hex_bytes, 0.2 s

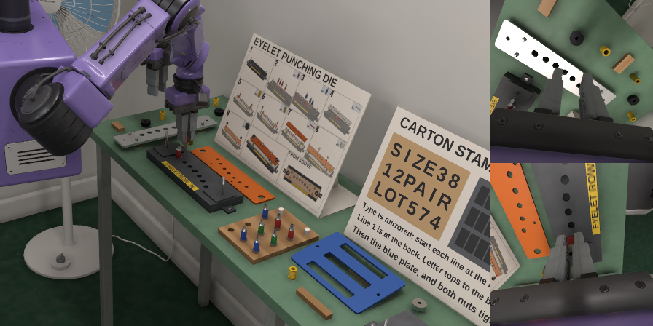R -80 805 1559, 0 100 0, -82 0 -58, 11. L -171 780 1763, 0 100 0, 48 0 88, 26. Base. Camera 902, 4 49 87, 100 -8 0

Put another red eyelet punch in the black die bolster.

8007FB8DF800800800EDB800800800800800800B9B800800800
